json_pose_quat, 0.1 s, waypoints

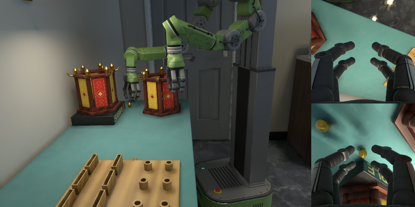R 614 -92 55, 10 6 -99, -48 88 0, 32, tips 18 -24 147, 18 24 147, -18 23 146, -18 -24 146. L 439 322 193, 0 0 -100, -2 100 0, 32, tips 18 24 146, 18 -24 146, -18 -25 147, -18 24 147. Base. Camera 681 1294 455, -14 -94 -31, -98 17 -6
{"right": {"position": [0.614, -0.092, 0.055], "rotation": [0.057, -0.248, 0.967, 0.015], "gripper": 0.032, "thumb": [0.018, -0.024, 0.147], "index": [0.018, 0.024, 0.147], "middle": [-0.018, 0.023, 0.146], "ring": [-0.018, -0.024, 0.146]}, "left": {"position": [0.439, 0.322, 0.193], "rotation": [0.000, 0.012, -1.000, 0.002], "gripper": 0.032, "thumb": [0.018, 0.024, 0.146], "index": [0.018, -0.024, 0.146], "middle": [-0.018, -0.025, 0.147], "ring": [-0.018, 0.024, 0.147]}, "base": [0.000, 0.000, 0.000]}

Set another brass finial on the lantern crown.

{"right": {"rotation": [0.058, -0.253, 0.966, 0.014], "gripper": 0.031, "thumb": [0.018, -0.025, 0.147], "index": [0.018, 0.024, 0.146], "middle": [-0.018, 0.024, 0.146], "ring": [-0.018, -0.025, 0.146]}, "left": {"gripper": 0.033, "index": [0.018, -0.025, 0.147], "middle": [-0.018, -0.024, 0.146]}}
